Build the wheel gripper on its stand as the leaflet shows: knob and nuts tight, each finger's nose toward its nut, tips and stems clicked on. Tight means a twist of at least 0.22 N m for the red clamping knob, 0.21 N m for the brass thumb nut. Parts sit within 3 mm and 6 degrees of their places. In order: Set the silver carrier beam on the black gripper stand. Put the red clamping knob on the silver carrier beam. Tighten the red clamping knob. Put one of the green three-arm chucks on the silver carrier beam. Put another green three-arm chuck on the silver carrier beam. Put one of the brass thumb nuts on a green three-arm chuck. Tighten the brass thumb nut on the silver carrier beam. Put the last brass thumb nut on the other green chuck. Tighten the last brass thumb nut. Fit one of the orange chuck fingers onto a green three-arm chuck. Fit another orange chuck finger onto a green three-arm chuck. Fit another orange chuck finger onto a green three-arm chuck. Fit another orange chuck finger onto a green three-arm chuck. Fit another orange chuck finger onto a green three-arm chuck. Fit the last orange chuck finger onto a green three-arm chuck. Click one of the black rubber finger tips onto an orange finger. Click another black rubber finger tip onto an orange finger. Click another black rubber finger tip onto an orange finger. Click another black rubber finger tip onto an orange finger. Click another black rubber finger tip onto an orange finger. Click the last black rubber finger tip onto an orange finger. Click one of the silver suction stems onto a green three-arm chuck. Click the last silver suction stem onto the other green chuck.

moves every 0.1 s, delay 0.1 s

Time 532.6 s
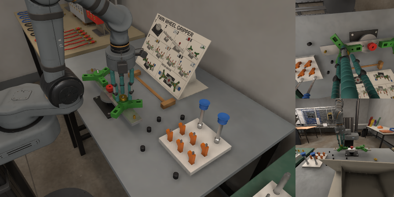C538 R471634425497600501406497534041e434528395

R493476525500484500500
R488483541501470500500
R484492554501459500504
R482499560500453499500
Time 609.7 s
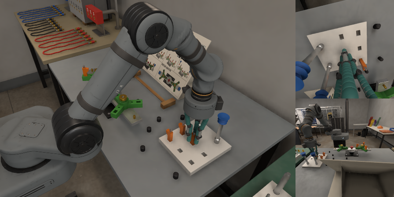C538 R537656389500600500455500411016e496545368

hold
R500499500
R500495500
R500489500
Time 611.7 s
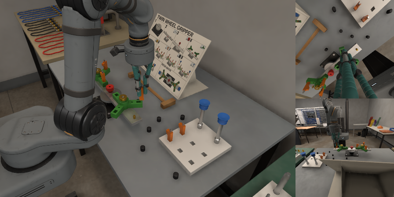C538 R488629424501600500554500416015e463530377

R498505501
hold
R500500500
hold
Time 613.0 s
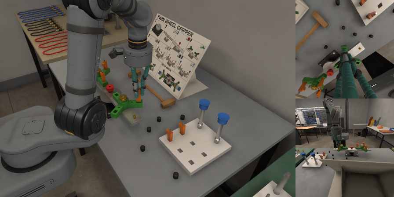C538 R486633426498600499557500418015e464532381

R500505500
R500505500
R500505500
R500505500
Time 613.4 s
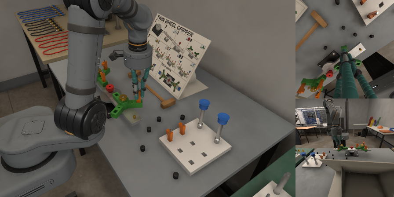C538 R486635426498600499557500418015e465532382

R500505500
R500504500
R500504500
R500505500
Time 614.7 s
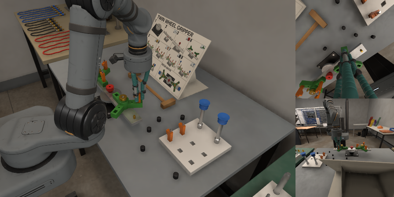C538 R486638426498600499557500418015e465532383

hold
hold
hold
hold
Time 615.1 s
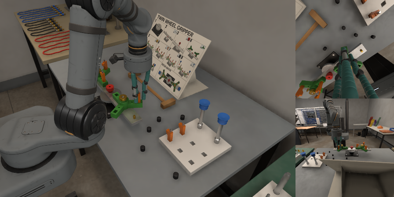C538 R486638426498600499557500418026e465532383

R500498500
R500493500
R500485500
R500475500
R502470498500499500500
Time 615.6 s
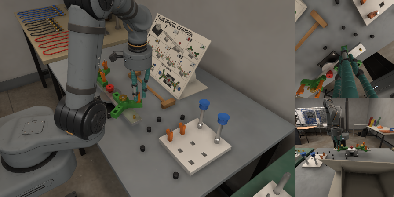C538 R486635426498600499557500418026e464532381

R509473490500494500500
R518479480500487500500
R530486467500478499500
R538493458500470499506
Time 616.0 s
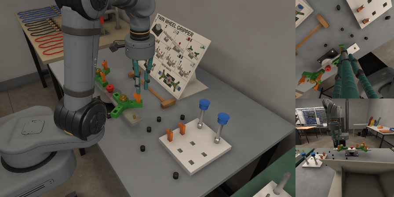C538 R490623422498600499565501424026e463530374

R542501453500467500500
R541511455500466500500
R536526461500466499500
R528537469499468498500
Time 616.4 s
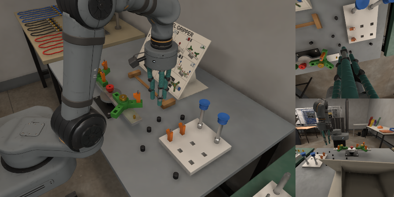C538 R507623403498600500593501463032e468530364

R517541481499473498500
R508538492500480499500
R503527498500489499500
R500515500500496499500
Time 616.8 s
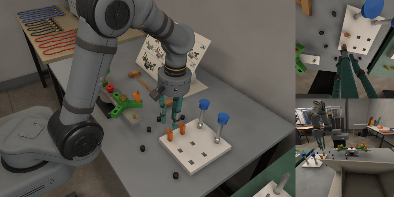C538 R516640393499600500600501502032e477534363

R499506500
hold
R500500501
hold
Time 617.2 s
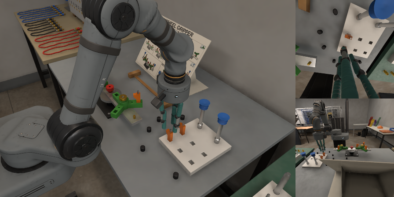C538 R516644393500600500600500506032e478535364

hold
R500500500
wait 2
R501506499
R501513498
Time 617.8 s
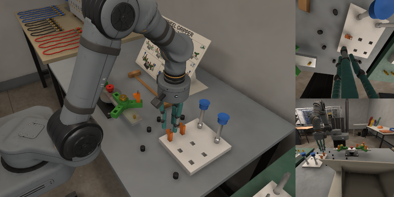C538 R516644393500600500600500506032e478535364

R500522498
R500527499501500500500
R500523500
R500514500500500500475
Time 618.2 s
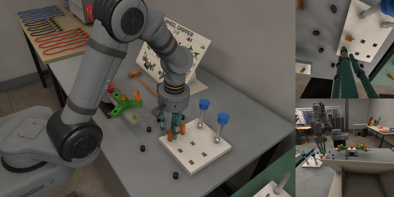C538 R516654393500600500600500506032e482538367

R500506500
hold
hold
hold
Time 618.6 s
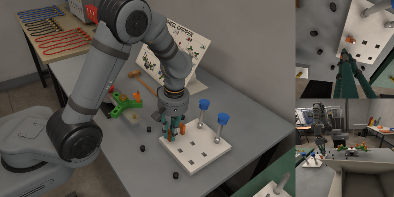C538 R516657393500600500600500506017e484540368

hold
hold
hold
R500499500
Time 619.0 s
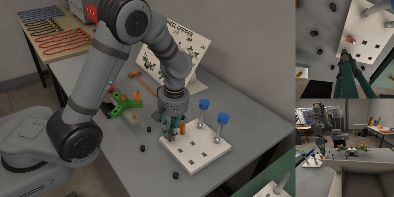C538 R516657393500600500600500506015e484540368

R500495500
R500489500
R498480501500502500500
R494472502500505500500
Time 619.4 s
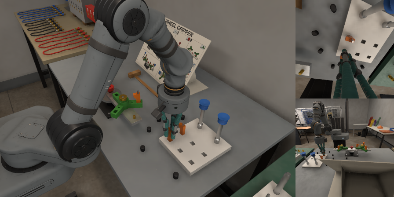C538 R516653393500600500600500505015e483538367

R482467506500513500500
R469466511500522500500
R457470516500528501500
R449476519500531501500
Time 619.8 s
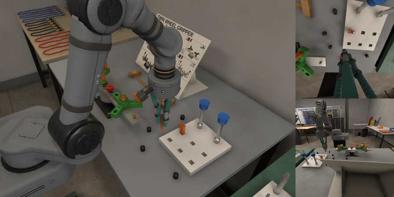C538 R507639396501600501598499481015e472532363

R446482520500531501500
R444486520500531502500
R444489520500531503500e482497497
R447492520500529502500e487499499
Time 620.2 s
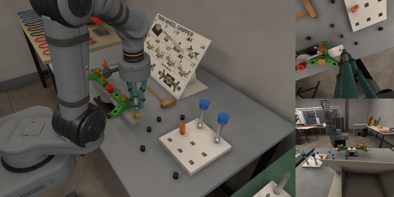C538 R483631405502600501579499438015e458528360

R455497516500523502500
R465502513500516502500
R479506508500509502500
R491508504
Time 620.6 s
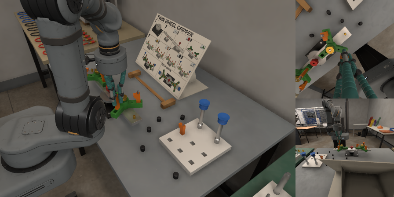C538 R466630411501600500556500417015e453527361

R497506500
R499502500
hold
hold
hold
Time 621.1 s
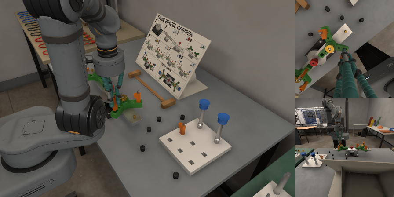C538 R465632412500600500555500417015e453527363

R500500500500500499500
R499501500500501499500
R499502500
R500503500
R500505499
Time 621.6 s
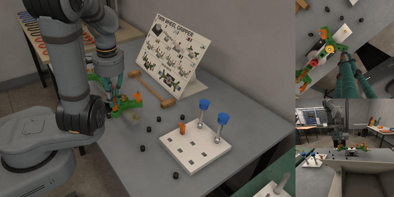C538 R464633412501600500555500416015e453527363

R500505499
R500505500
R500505500
R500505501
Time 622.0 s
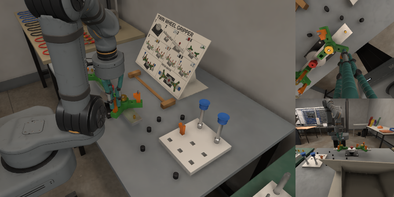C538 R465635412501600500555500416015e453527364

R500504500
R500505500
R500505501
R500504501
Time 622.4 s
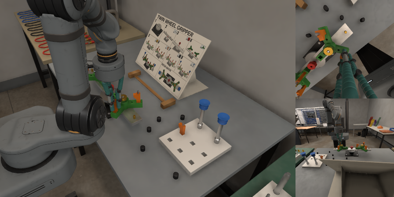C538 R465637412501600500555500416015e454528365

R500504501
R500503500
R500500500
hold
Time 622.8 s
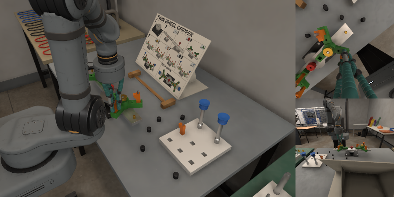C538 R465638412501600500554500416015e454528367

hold
hold
hold
hold
R500500500500500500514
R500500501500500500511
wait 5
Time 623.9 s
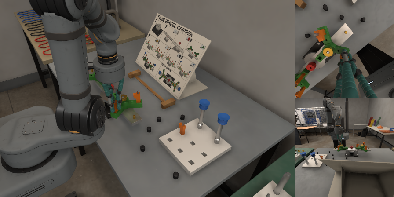C538 R465638412501600500555500416017e454528367

hold
R500500499
R500495499
R500489499
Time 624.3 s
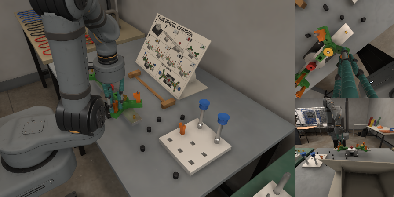C538 R465638412501600500555500416026e454528367

R500480500
R500472501
R506475499500502500500
R515483497500504500500
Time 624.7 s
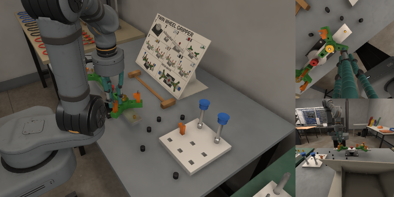C538 R465630412501600500555500416026e453527361

R531493495499511500500
R545501493499520500506
R555507492500526500500e519502510
R560512490500529499500
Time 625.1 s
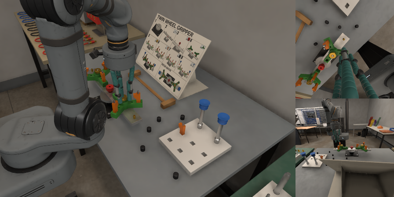C538 R477626410500600500539500408027e454527361

R562515489500530499500
R563516490501530499500
R562518490501530499500
R560519489500530499500
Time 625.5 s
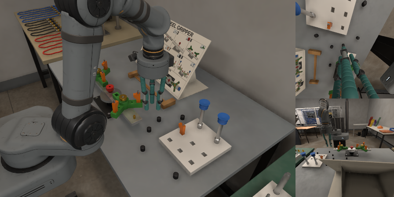C538 R503631405499600500496500400032e468530367

R552520491500526498500
R542520494500519498500
R526517496500512498500
R513513498
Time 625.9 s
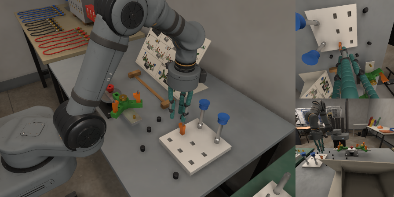C538 R525640401498600500459499409032e484537372

R504508500
hold
R500500501
hold
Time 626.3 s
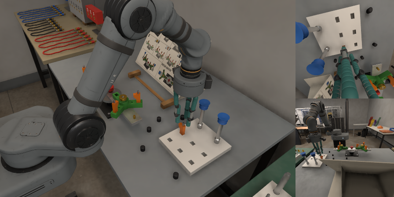C538 R529644401500600500455500411032e487539373

hold
hold
R500506501
R500513501
R500522501
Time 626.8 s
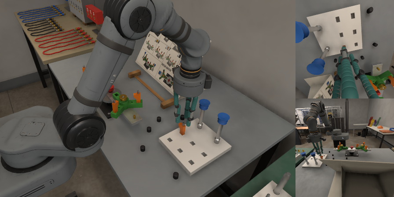C538 R529645401500600500455500410032e487540373

R501527500500501500500
R500523500
R500514500501500500475
R500506500
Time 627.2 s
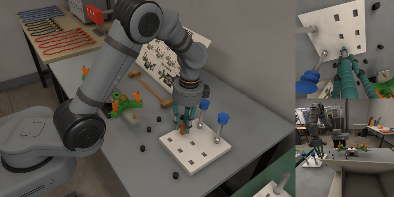C538 R529655401500600500455499411032e491543376

hold
hold
hold
hold
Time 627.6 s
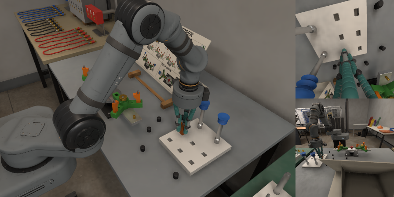C538 R529656401500600500455500411016e492544376

hold
hold
R500499501
R500494501
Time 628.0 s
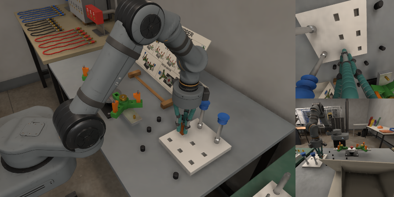C538 R529656401500600500455500411015e492544376

R500488501
R498481504500498500500
R495476509500493500500
R488476518500479500500
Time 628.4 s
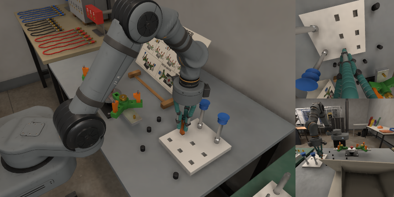C538 R528652402500600500456500410015e490542375

R482480526500466500500
R479485532499457500500
R478488534499453500500
R476489534500452500500
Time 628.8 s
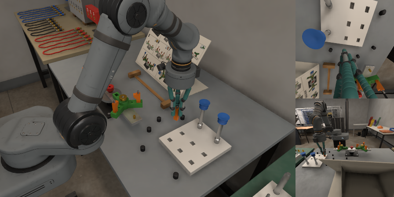C538 R522643412500600500501500400015e483539379

R475490533500451500500
R473490531500451500500
R470490529500451501500
R467490525500451501500
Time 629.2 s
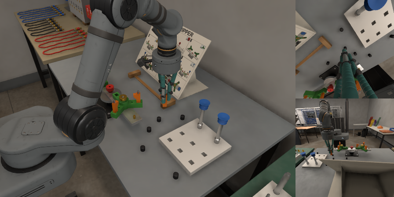C538 R511638426501600500569500427015e477538385

R464490520500451500500
R461490514500452500500
R459490510499452500500
R459490506499451500500
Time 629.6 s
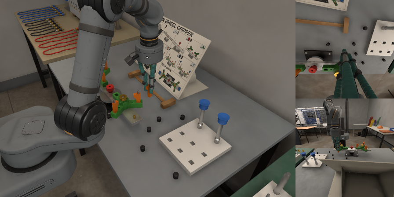C538 R495634436501600501600500493015e469536388

R459491503499451500500
R458493501500452501500
R459494500499455501500
R463498500499463501500
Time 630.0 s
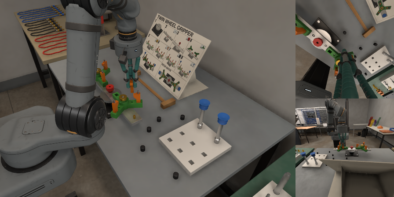C538 R477630438501600501578499563015e460532385

R468503501499473501500
R480507501500486501500
R491509500500495500500
hold
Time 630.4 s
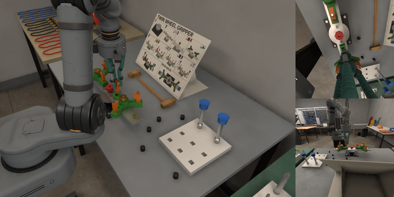C538 R464630438501600500546500589015e456531385

R499502500
R500500500
hold
hold
hold
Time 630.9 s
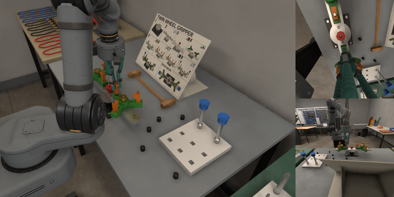C538 R463632438500600500545500589015e456531385

hold
R500500500501497501500
R500501500501494501500
R500503499
R500505499
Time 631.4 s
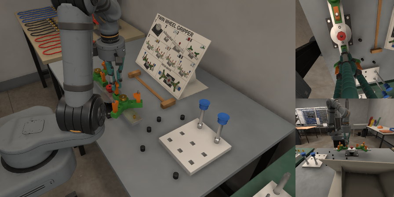C538 R463632438499600501540499592015e456531385

R500505500
R500505500
R500505500e502504501
R500505500
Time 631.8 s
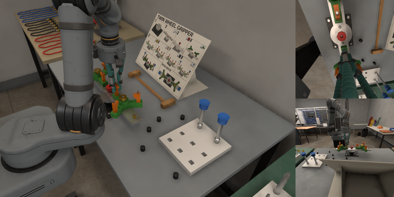C538 R463635437500600501540500592015e456532386

R500505500
R500505500
R500505500
R500504500
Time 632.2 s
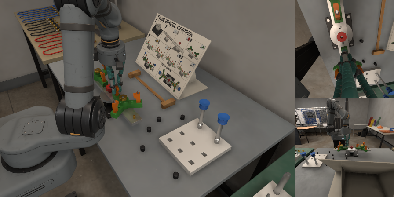C538 R463637437499600501540500592015e457533386

R500504500
R500504500500499500500
R500500500500500500500
hold
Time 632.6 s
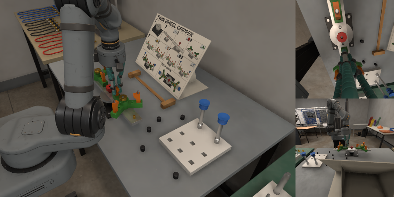C538 R463638437500600501540499592015e457533387

hold
hold
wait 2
R500500500500500500514
R500500500500499500511
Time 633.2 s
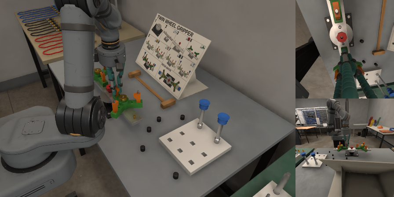C538 R463638437499600501540500592015e457533387

hold
hold
hold
R500496500
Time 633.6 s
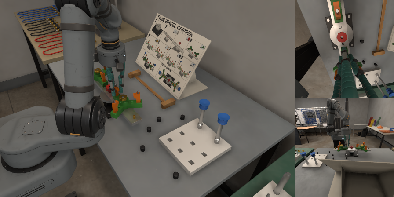C538 R463638437499600501539500592026e457533387

R500490500
R500479500
R501469500
R507468505
